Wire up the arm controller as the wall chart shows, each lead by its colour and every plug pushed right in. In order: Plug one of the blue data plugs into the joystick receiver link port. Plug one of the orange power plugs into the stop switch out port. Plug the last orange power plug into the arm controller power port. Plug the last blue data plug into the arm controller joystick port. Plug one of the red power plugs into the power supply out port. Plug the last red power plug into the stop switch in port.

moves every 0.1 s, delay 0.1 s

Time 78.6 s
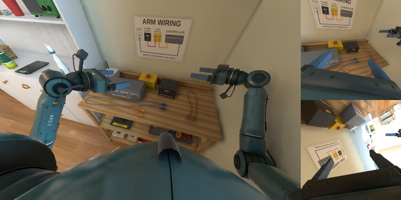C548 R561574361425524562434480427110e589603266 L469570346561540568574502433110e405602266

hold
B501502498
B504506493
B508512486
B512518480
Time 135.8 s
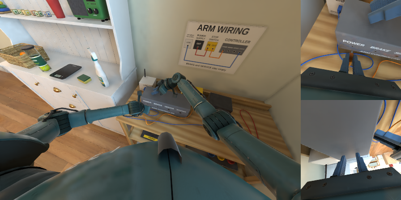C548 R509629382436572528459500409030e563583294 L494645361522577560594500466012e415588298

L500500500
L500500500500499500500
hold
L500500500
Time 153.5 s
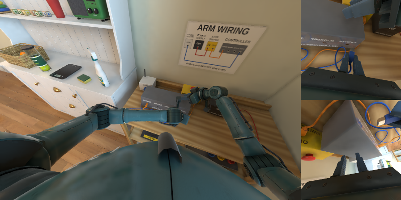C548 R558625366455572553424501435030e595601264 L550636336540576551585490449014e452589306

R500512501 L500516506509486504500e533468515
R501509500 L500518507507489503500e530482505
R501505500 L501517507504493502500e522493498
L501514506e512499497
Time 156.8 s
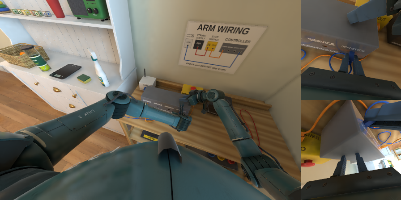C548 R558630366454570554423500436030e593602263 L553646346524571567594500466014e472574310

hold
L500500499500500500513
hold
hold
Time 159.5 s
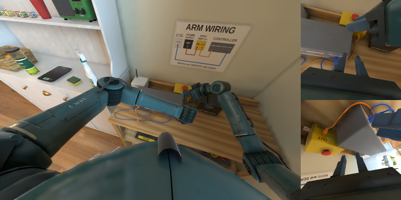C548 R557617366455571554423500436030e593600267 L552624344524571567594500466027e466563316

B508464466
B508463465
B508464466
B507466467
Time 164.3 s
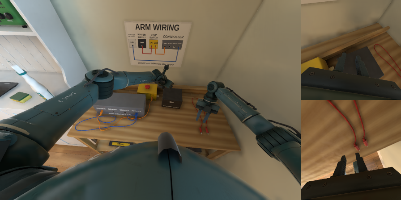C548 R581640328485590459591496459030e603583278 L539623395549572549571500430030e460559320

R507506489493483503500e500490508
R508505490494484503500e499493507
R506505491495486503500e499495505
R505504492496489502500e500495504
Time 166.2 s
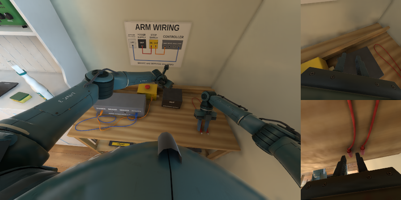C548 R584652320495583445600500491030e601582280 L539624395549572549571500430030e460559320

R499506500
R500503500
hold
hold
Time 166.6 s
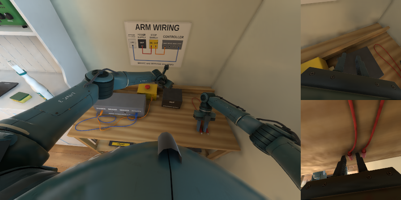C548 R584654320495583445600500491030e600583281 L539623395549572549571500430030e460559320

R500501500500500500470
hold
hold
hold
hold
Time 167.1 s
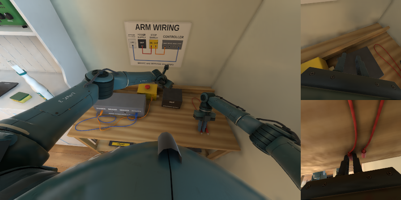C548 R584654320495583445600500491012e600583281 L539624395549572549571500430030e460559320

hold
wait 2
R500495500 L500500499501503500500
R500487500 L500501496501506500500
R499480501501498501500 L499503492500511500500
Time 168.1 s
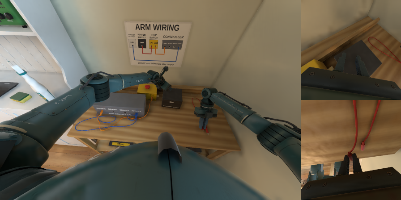C548 R583646321497585448600504501012e604581280 L538625390559572537553500415030e455562319

R491500507507484508500 L499507490500514500500
R491500507507484508500 L498509493500510500500
R491500508507484507500 L499509495500507500500
R491499508507483507500 L500511497501504500500
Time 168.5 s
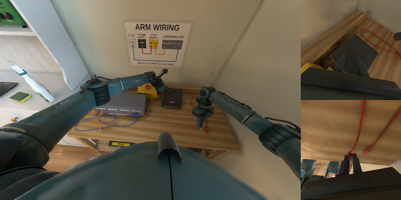C548 R579646324498590457596514525012e604581279 L537628386565572525536500407030e454567318

R490499508507483507500 L501512499
R491499507507483506500 L500510500
R491499507507483505500e504496500 L499507500
R491500508507483505500 L499507500
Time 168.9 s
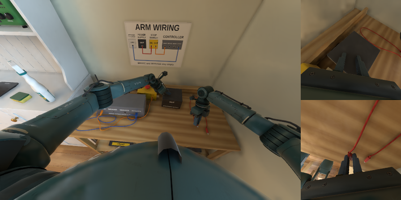C548 R575645327500594466585518549012e605580279 L537631386566571524534500406030e456570317

R491500508507482504500
R491499508507482504500
R491499508507482504500
R491499508507482503500
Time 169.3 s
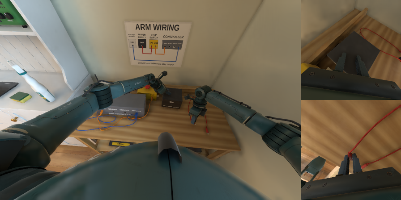C548 R572645330501597476568517571012e606579279 L537631386566571524534500406030e456570317

R491500509507482503500
R491500509506482503500
R491500508506482502500
R491499508507482501500
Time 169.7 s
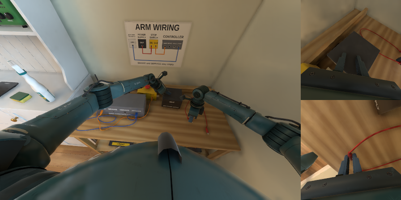C548 R568644334502599486547512588012e606579280 L537631386566571524534500406030e456570317

R491499508507482501500
R492499508506482500500
R491499508506482500500
R491499509506481499500
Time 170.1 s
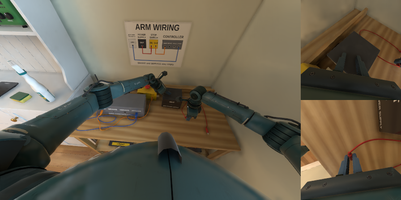C548 R564644337504600496522503597012e606578280 L537631386566571524534500406030e456570317

R491499509506481499500
R491499508506482499500
R491499508506482499500
R491499508506482498500
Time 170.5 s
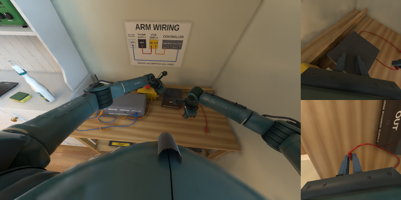C548 R561643340506600506495494600012e605578281 L537631386566571524534500406030e456570317

R491499508506482497500
R490499508506482497500
R491499508506482496500
R491499508506482496500
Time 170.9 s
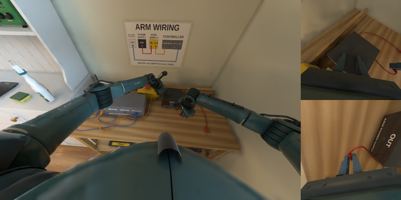C548 R557643343507598516469487594012e605577282 L537631386566571524534500406030e456570317

R491499508506482495500e498494505
R491499508506482495500
R491499508506482495500
R491499508505482495500
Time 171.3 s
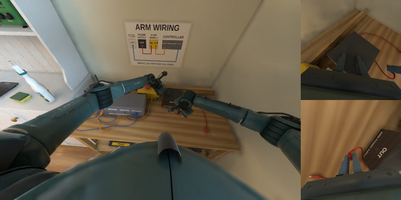C548 R553642347508596526445482581012e604575284 L537631386566571524534500406030e456570317

R491498508505482494500
R491499508505483493500
R491499508506483492500
R491499508506483492500
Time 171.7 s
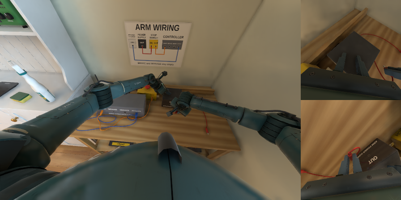C548 R549642350509593536424483563012e602574286 L537631386566571524534500406030e456570317

R491498508505484492500
R491498508505484491500
R491498508505484491500
R491499508505484491500
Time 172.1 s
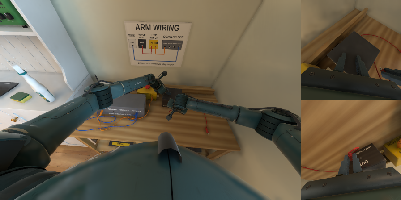C548 R546641353511589545410490542012e600573288 L537631386566571524534500406030e456570317

R491500508505484492500
R493503509505486493500
R495507510504489495500
R498512509502494497500
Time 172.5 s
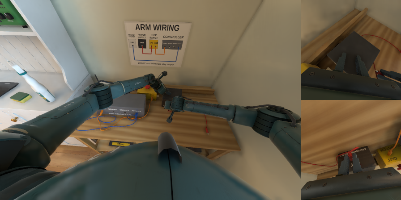C548 R542641356510584553402499521012e598572290 L537631386566571524534500406030e456570317

R500512507
R501509504
hold
hold
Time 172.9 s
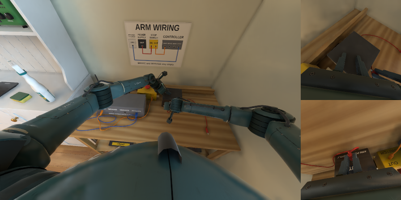C548 R542645359510583554402500518012e595573291 L537631386566571524534500406030e456570317

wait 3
R500501501
hold
hold
R500501501
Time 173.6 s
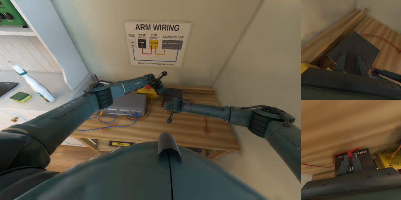C548 R542645359510583554402500518012e595573291 L537631386566571524534500406030e456570317

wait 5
R500501503 L499511500
R501501506 L499514500
R501501508 L499515500
R502501510
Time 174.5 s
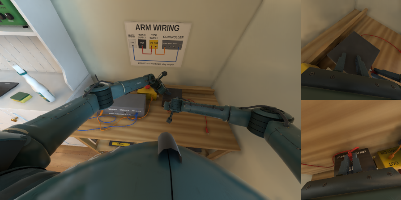C548 R542645360510583555402500518012e595574291 L538631386567570524534500406030e457570317

R502501510 L499515500499500503500
R502501510 L499515499
R502502510 L499515498
R502501510 L499515496
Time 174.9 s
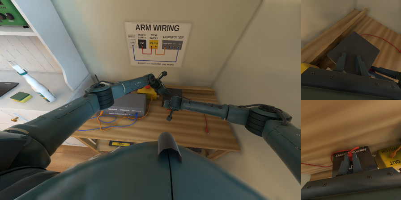C548 R543645363510583554402500518012e594573292 L538631386567570524534500406030e457570317

R502501511 L499515495
R502501513
R502501513
R503501514
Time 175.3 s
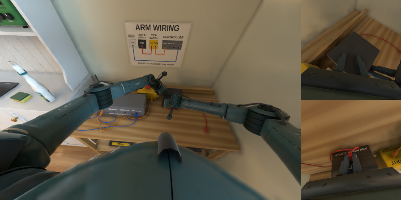C548 R543645365510584553402500518012e593573293 L537631386567570525535501406029e456571317

hold
hold
hold
R501500505 L498511499
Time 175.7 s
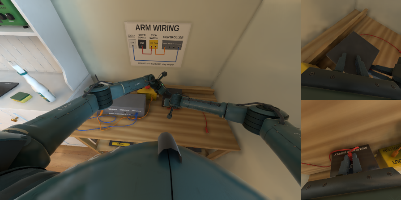C548 R543645366510584553402500518012e592573294 L538631386567570525535500406029e456571318

R500499500 L499507502
R499499499 L499506502
R499499499
hold
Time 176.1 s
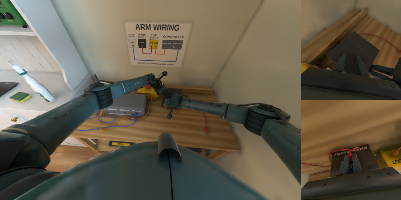C548 R543645365510584554402500518012e593573292 L538631385566571524534500406029e456570317

L499506501
hold
R499499499500500500515
hold
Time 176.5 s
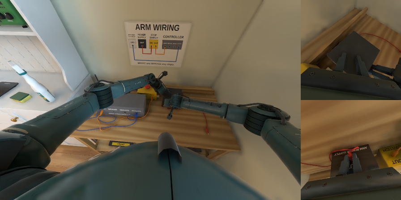C548 R543645365510583554402500518012e593573292 L537631385566571524534500406030e456570317

hold
hold
hold
R500497500 L499501500
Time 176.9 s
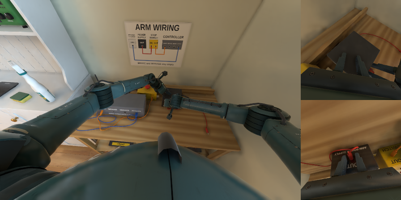C548 R543645365510583554402500518027e593573292 L537631386566571524534500406030e457570317

R500491499 L499494500
R500480499 L499481501
R500472497 L498470501500499500483
R501464497 L491472500497497501500
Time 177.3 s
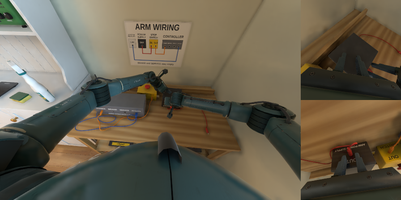C548 R543639364510583554402500518027e594571292 L537626386565572524534500406030e454568318

R500463498 L483482500494494503500
R500469499 L474492501491490505500
R500481499499500499500 L469500501489488507500
R500491499 L465504501487486507500
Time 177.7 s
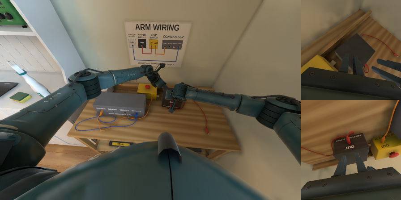C548 R543625363510583554402500518027e598564293 L529620386559577524544493411013e447560321

R500497501500500500500 L465504501487486507500
R500500500 L464505501487486508500
L466504501488486508500
L465504501488486508500
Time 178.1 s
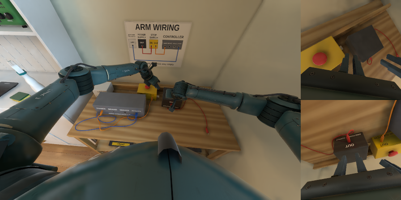C548 R543624363510584554402500518027e598563293 L514622386546587519562484424013e441556321

L464504501489485508500e493489501
Re500497501 L465504500490485508500
L464503501491484508500
L464503501492484509500
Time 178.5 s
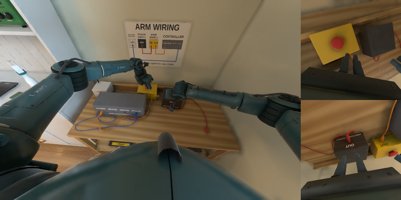C548 R543624363510584554402500518027e598563293 L500623386532594514579482442013e438552322

L464504501493484509500
L465504501493484509500
L464504501493483510500
L466502500493484510500
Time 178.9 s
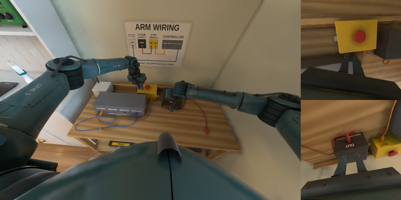C548 R543624363510584554402500518027e598562293 L487624387519598510591486461013e436550322

L467502500494485509500
L471502500495487507500
L477502500496489506500
L485502500497493505500
